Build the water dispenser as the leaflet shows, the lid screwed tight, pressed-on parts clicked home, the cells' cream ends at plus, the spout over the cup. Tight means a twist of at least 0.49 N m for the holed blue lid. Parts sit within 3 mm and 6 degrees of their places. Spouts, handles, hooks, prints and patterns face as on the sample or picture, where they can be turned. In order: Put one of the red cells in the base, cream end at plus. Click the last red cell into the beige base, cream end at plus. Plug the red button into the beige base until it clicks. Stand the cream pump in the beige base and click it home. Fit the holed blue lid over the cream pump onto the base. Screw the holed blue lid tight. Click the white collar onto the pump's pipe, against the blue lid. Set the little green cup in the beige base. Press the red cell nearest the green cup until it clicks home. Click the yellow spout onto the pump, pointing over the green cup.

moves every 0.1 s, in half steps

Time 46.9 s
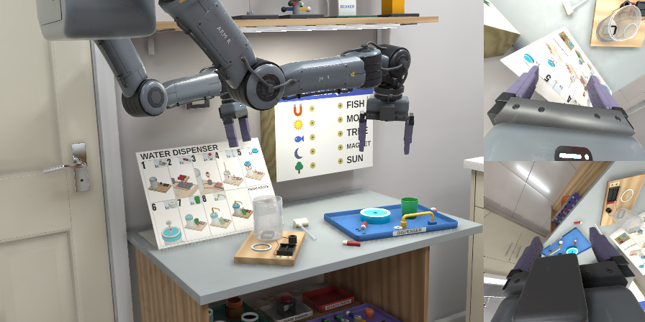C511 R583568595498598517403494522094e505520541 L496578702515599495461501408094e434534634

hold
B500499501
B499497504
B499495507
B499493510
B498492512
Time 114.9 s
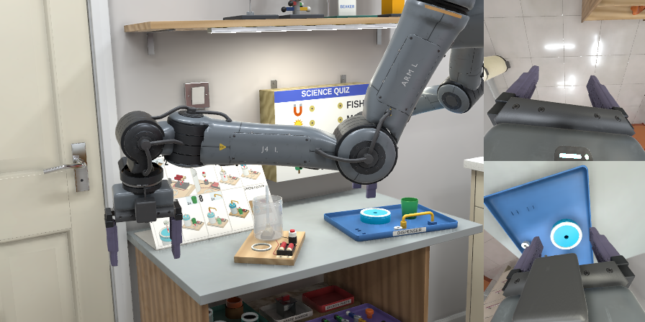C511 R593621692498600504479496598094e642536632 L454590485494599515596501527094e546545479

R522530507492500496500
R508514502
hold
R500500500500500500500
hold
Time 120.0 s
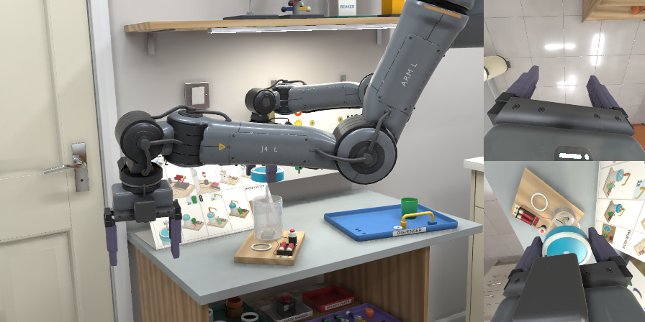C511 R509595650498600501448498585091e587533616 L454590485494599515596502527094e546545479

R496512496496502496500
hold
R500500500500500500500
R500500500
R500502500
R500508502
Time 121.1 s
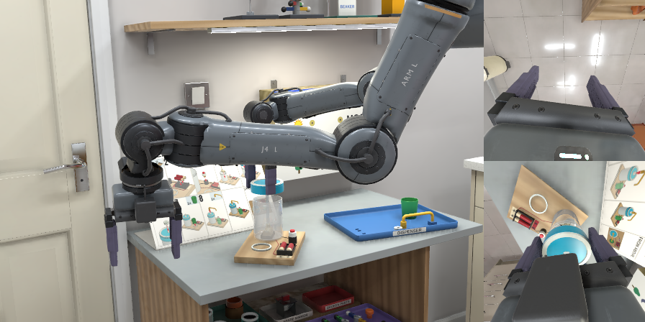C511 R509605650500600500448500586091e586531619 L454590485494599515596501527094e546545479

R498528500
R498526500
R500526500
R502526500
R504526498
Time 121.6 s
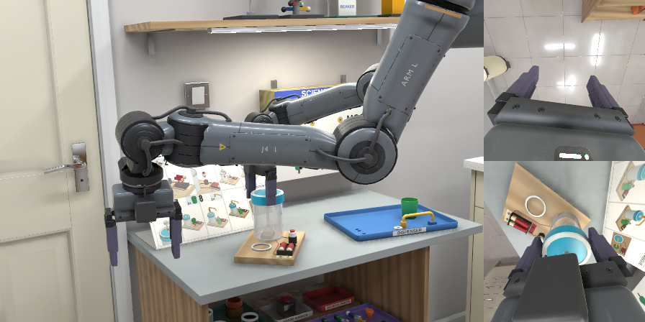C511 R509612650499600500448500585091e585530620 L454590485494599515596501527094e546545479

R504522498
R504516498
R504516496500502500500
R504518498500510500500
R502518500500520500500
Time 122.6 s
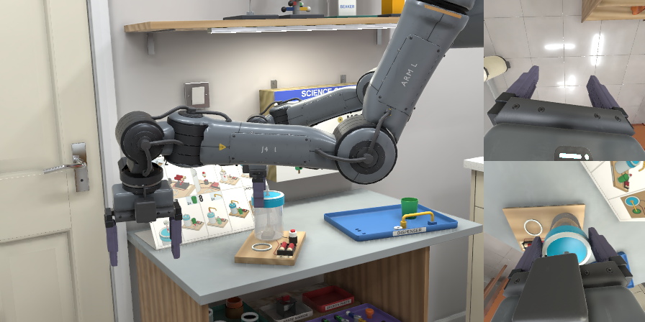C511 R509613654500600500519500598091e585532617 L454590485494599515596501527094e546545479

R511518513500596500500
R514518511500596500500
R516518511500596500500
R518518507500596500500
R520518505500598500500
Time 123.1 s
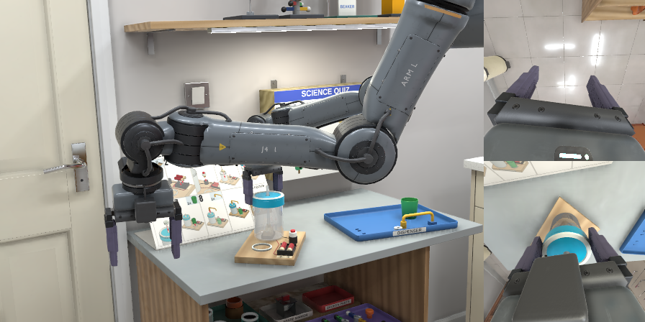C511 R512614658500600500589500545091e586535612 L454590485494599515596501527094e546545479

R522518501500598500500
R522518499500596500500
R522518495500598500500
R522518491500598500500
R521518489500598500500
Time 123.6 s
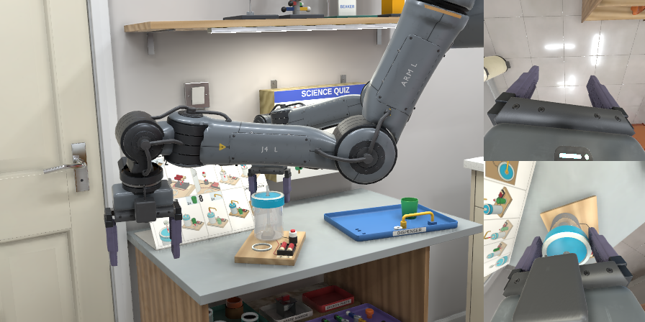C511 R517614658500600500590500457091e586537606 L454590485494599515596501527094e546545479

R519518485500598500500
R517518483500598500500
R515518481500596500500
R511516480500596500500
R507512480500596500500
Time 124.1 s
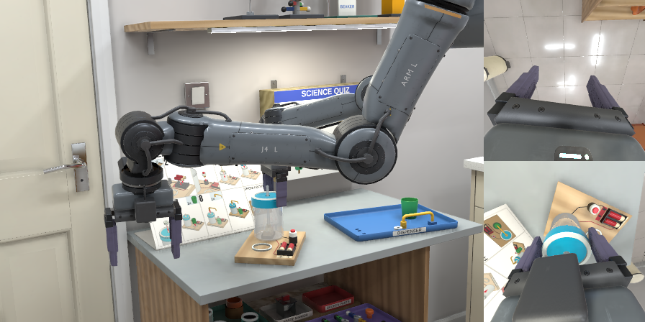C511 R520614654500600500521500402091e581535600 L454590485494599515596501527094e546545479

R503508482500586500500e477486485
R499506486500572500510e480486489
R496504490500550500500e482488493
R496502494500530500500e488492497
R498502498500516500500
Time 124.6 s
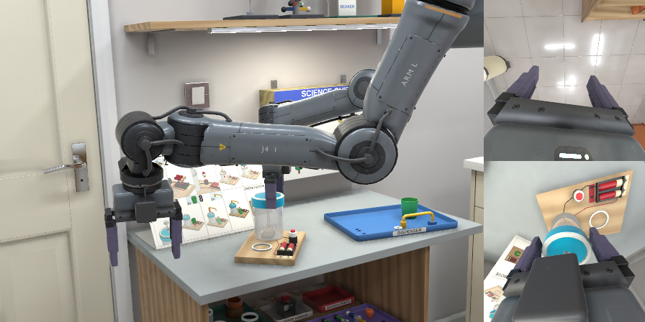C511 R519614651500600500472500404094e576532597 L454590485494599515596501527094e546545479

R498502498
hold
hold
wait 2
R508500500500488500500
R518500503500472500500
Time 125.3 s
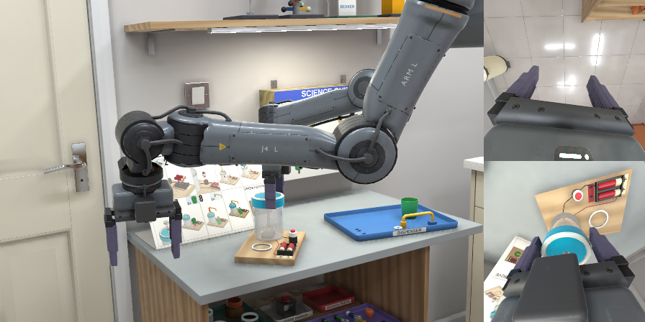C511 R520614651500600500474500403094e577533597 L454590485494599515596501527094e546545479

R518502511500450500500
R509500518498430500500
R501500526500414500500
R495500528500402500500
R489502524500398500500
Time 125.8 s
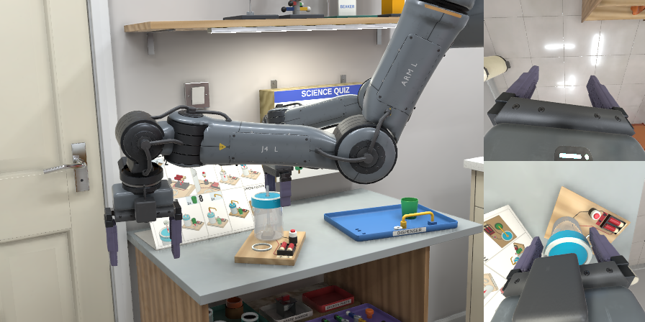C511 R521614656501600500544500410094e583536602 L454590485494599515596501527094e546545479

R483500523500396500500
R477500519498396500500
R473500515498398502500
R472500509500400502500
R470500503500398502500
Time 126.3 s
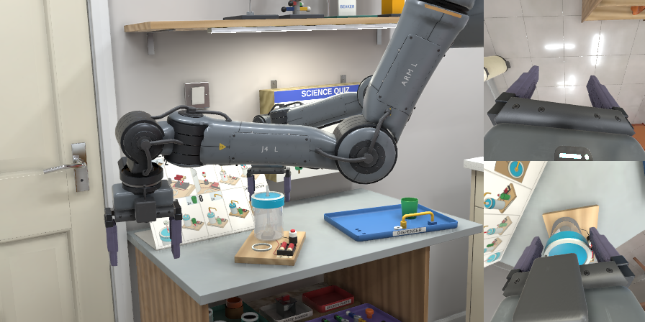C511 R515614661501600500599499489094e584534609 L454590485494599515596501527094e546545479

R470500497500396500500
R472498493500398500500
R475498487498398502500
R477500481498398502500
R481500477500398500500
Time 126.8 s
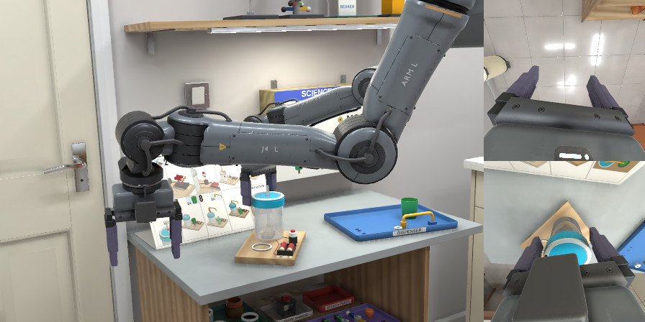C511 R508614658500600500562500578094e582530615 L454590485494599515596501527094e546545479

R487500473500398500500
R493500472498398500500
R501500472498400500500e503494518
R511500478500408500500e513500517
R519500485500420500500
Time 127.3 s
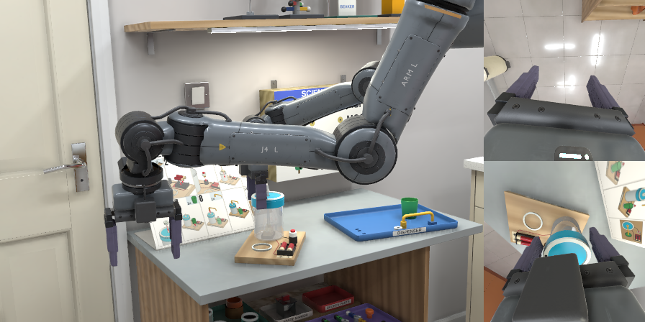C511 R507614651500600501471499596094e583529619 L454590485494599515596501527094e546545479

R518502491498444500500
R510500496498468500460
R504498500500486500460
R500500500500496500460
hold
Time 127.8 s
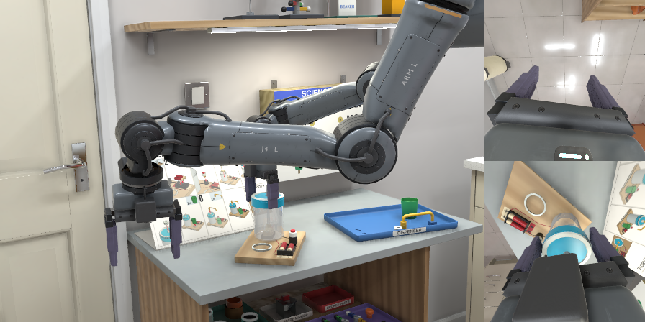C511 R510614650500600500444500583094e585529621 L454590485494599515596501527094e546545479

hold
R498500500500500500490
R498500500500500500490
R500500500500500502490
hold
hold
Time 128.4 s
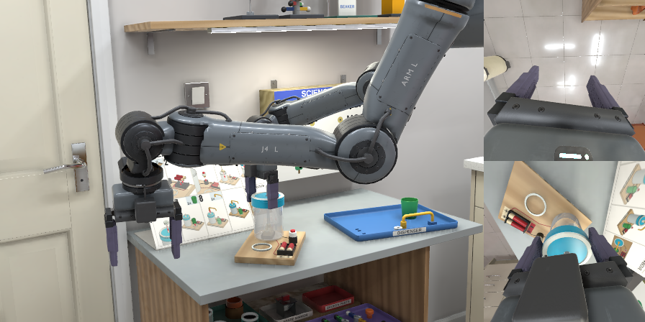C511 R510614650500600500444500583091e585529621 L454590485494599515596501527094e546545479

hold
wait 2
R500502500500510500500
R500506502500524500500
R500512504500544500500
R502516506500562500500
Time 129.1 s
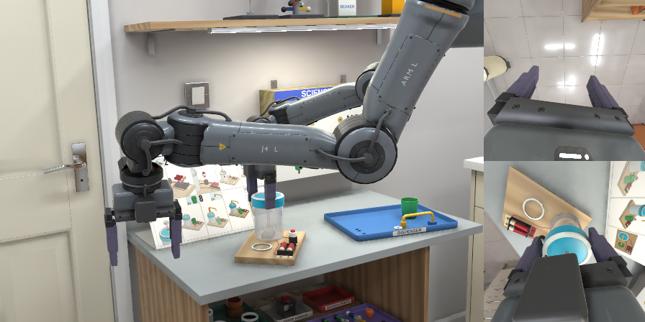C511 R509614651500600500460500592091e585530620 L454590485494599515596501527094e546545479

R504518508500576500500
R506518510500584500500
R510518510500586500500
R512520511500586500500
R514520511500588500500
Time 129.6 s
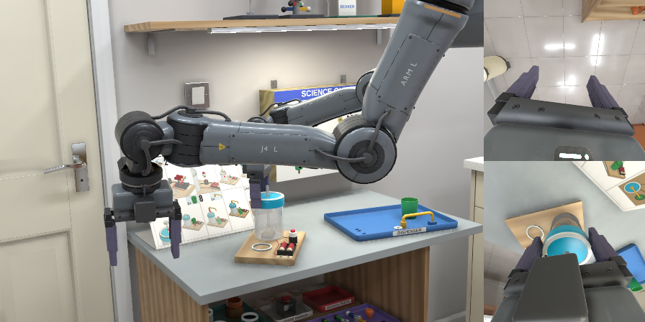C511 R509614655500600500536500593091e585532616 L454590485494599515596501527094e546545479

R518520509500588500500
R520520507502586500500
R522520505502586500500
R524520503500588500500
R524522501500588500500
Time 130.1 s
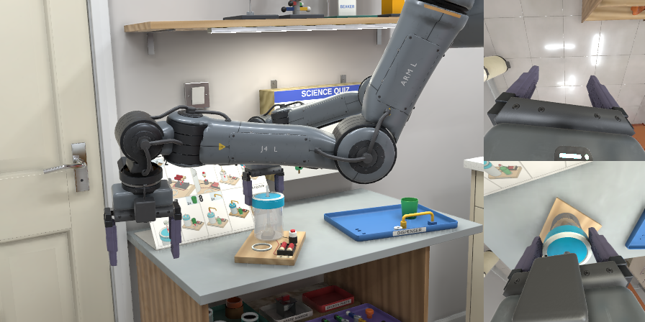C511 R512614658500600500593500537091e586535611 L454590485494599515596501527094e546545479

R526522497502586500500
R526522495502586500500
R526522491500588498500
R527522489500588498500
R525522485500588498500
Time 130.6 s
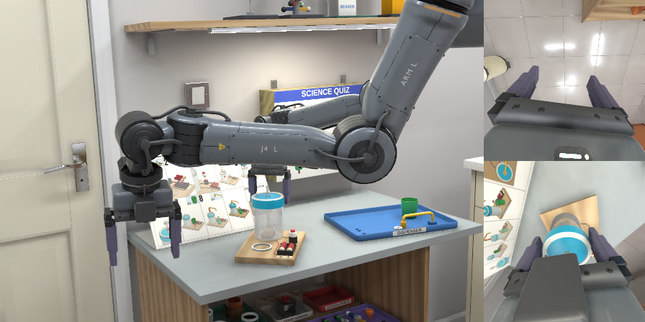C511 R516615658500600500590500456091e585536605 L454590485494599515596501527094e546545479

R525524483500588498500
R523524481500586498500
R521524479500586498500
R517524477500588498500e487498479
R515524477500586498500
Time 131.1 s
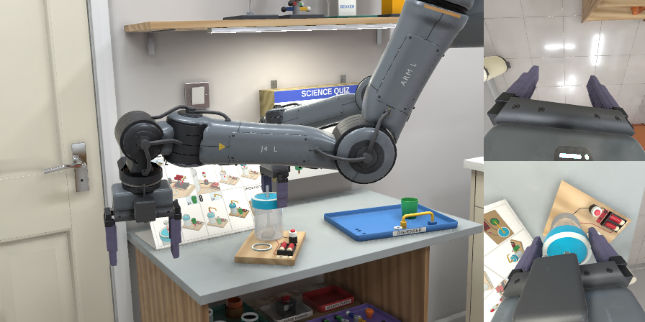C511 R519615655500600500528500404091e582536600 L454590485494599515596501527094e546545479

R513524477500580498500
R511524478500572498500
R511524480500554498500
R511524484500536498500
R511524486500526498500
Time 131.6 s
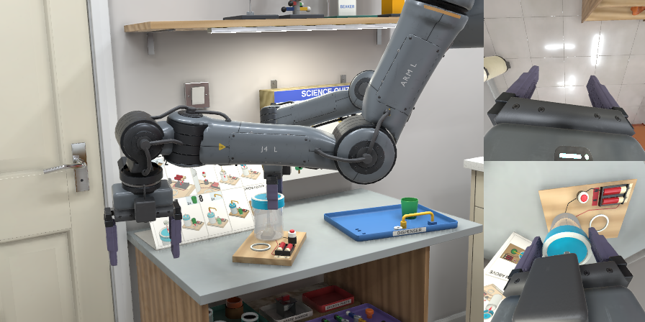C511 R519615652499600500478500402091e577533597 L454590485494599515596501527094e546545479

hold
hold
R506512494500506498510
R502502498500500500500
R500500500500500500500
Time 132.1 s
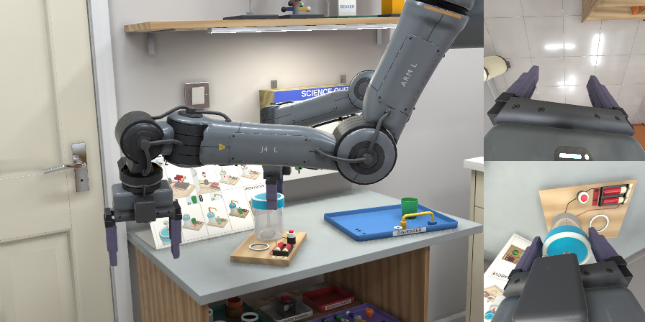C511 R519615652499600500478500403091e577533597 L454590485494599515596501527094e546545479

hold
hold
R500500500500500500500
hold
hold
R504492500
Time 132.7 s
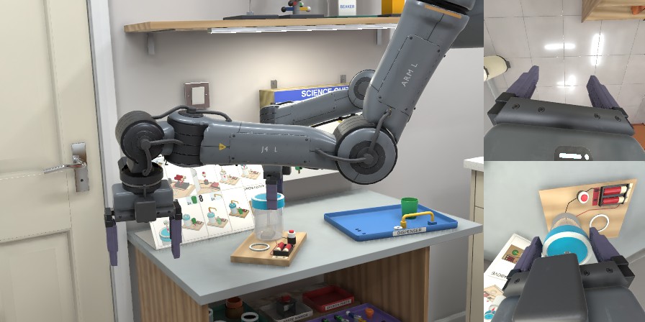C511 R519615652499600500477500403094e577533598 L454590485494599515596501527094e546545479

R510484498
R522476499504494502500
R538470500508486504460
R560472503514474507460
R580480506518460507460e609562471
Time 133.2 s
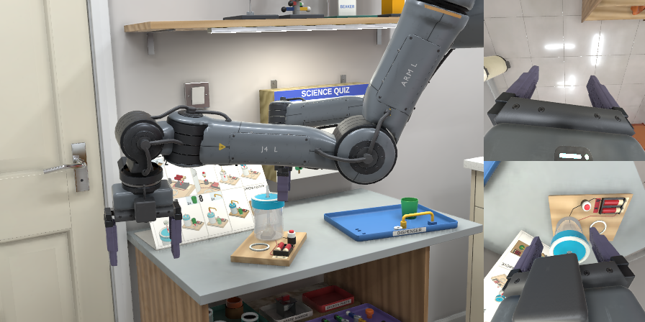C511 R528608652495600506488505401094e587541593 L454590485494599515596501527094e546545479

R598494507524446505500
R610506507528438503460
R618514509528434497468
R622520512526434491500
R621522514525436483500
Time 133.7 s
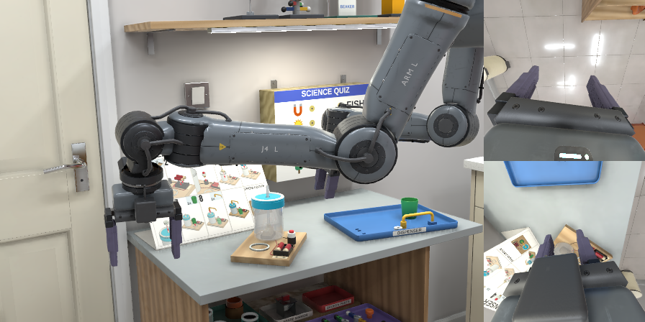C511 R558609654486596524544528415046e621552576 L454590485494599515596501527094e546545479

R620524512523438477500
R620528514521440473500e602492469
R620530512519440469500e605488485
R618532511520440463500
R612534513520444463500
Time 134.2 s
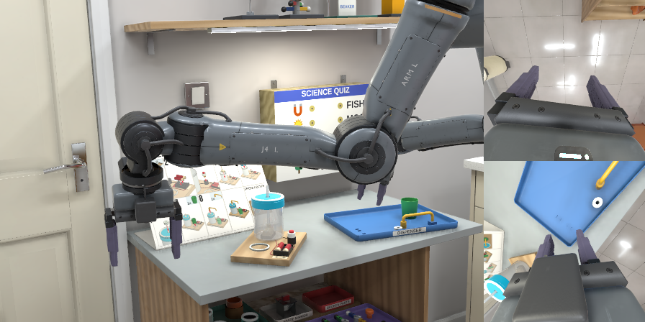C511 R591617658495592538590521462046e650549569 L454590485494599515596501527094e546545479

R598536513516452467500
R578534512513460471500
R550524508511472480500
R530516505507484488500
R512508503
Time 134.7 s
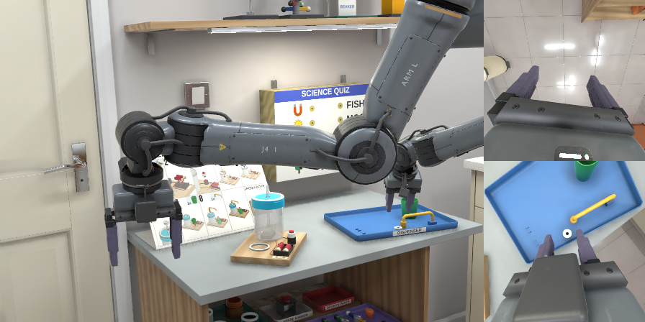C511 R610625660502588548600500496046e667543574 L454590485494599515596501527094e546545479

R502502502
hold
hold
R500512502
R500526506
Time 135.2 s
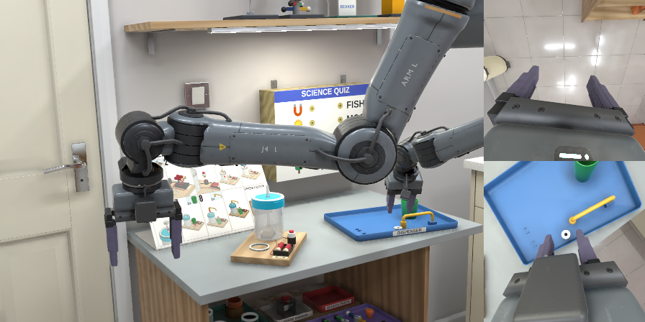C511 R611626661502588548600500496046e666544574 L454590485494599515596501527094e546545479

R500540510
R500550510
R500548510
R502538510500500500460
R502524506500500500460
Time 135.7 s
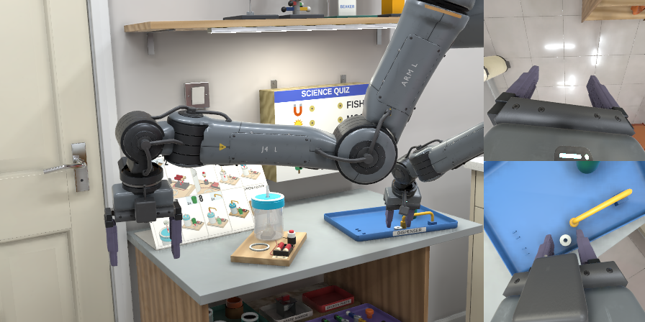C511 R610638664502587548600500496046e661546577 L454590485494599515596501527094e546545479

R502512502500500500460
R500506500500500500460
R500502500500500500473
hold
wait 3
R496494500
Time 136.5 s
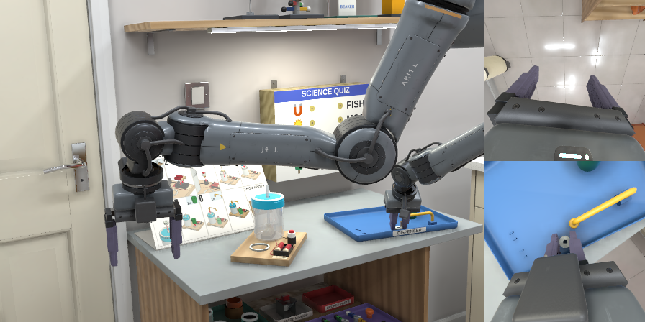C511 R611639664502587548600500496022e660547578 L454590485494599515596501527094e546545479

R492484500500498500500
R478468499498490500500
R462456498496482500500
R440444495496476500500
R420436492496468500500e509496522
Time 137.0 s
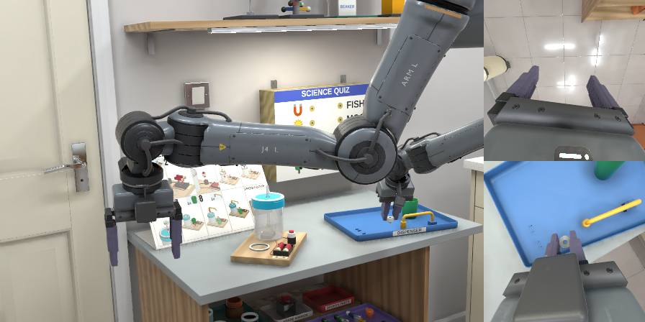C511 R602629663496588546600500508022e662546578 L454590485494599515596501527094e546545479

R404434492498462500500
R396436491498460500500
R390440489498460500500
R388442489500460502500
R390444491502460502500
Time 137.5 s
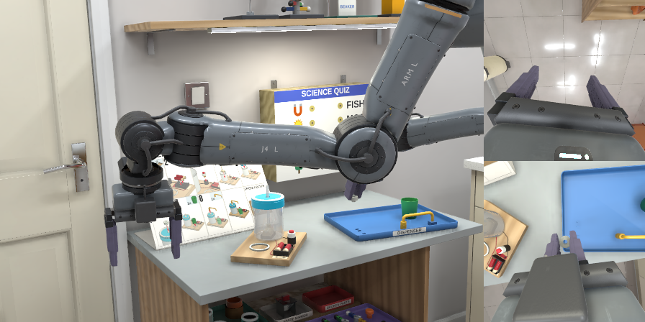C511 R573612660480589541589500545022e657548587 L454590485494599515596501527094e546545479

R388446489502462502500
R388448489504470502500
R388450491504478502500
R388454491502486502500
R388458489500494502500
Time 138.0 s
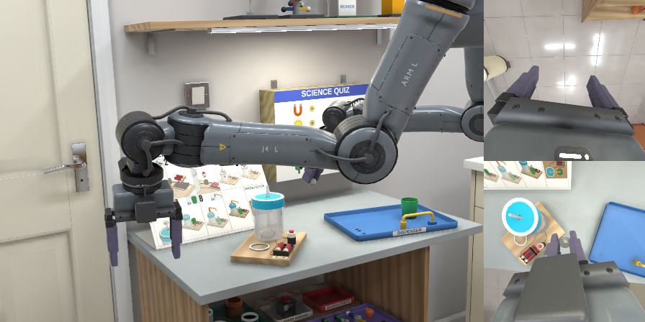C511 R542598657468588537575499566022e641550597 L454590485494599515596501527094e546545479

R390468491
R396480491
R412492492
R432500493
R458506496
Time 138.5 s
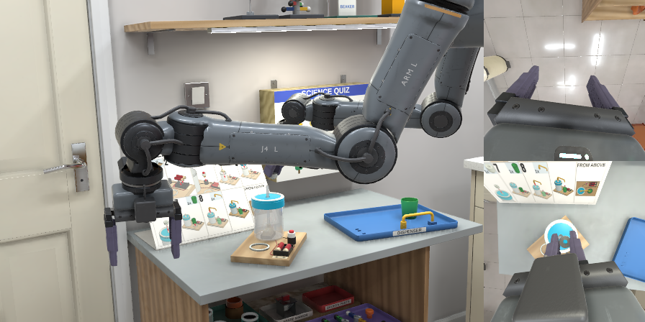C511 R516593655468588536575500566022e619548607 L454590485494599515596501527094e546545479

R478508497
R490506500
hold
hold
hold
R502502498
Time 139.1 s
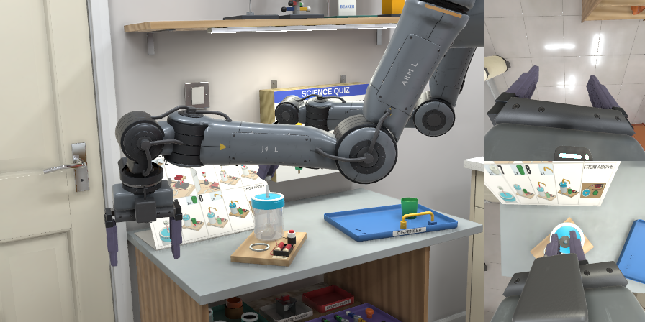C511 R513594655468587536575500567022e617548607 L454590485494599515596501527094e546545479

R502506496
R502512496500498500500
R502516498
R502516498
R500516500
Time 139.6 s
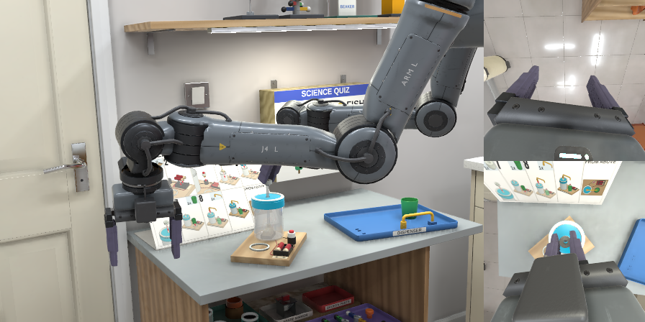C511 R513598654467587536574500567022e617548607 L454590485494599515596501527094e546545479

R500512500
R500506500
R500502500
hold
hold
R500512500
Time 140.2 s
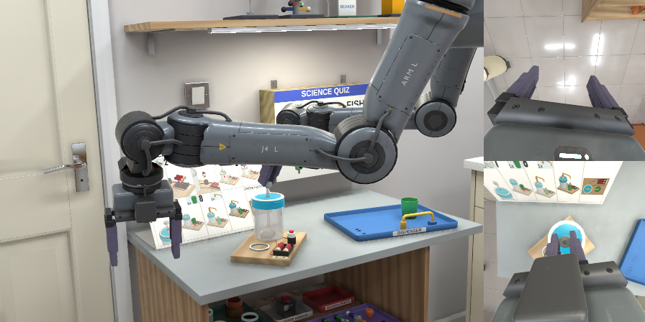C511 R513599654467587536574500567022e617548607 L454590485494599515596501527094e546545479

R500524500
R500530500500502500500
R500528500
R500520500
R500512500
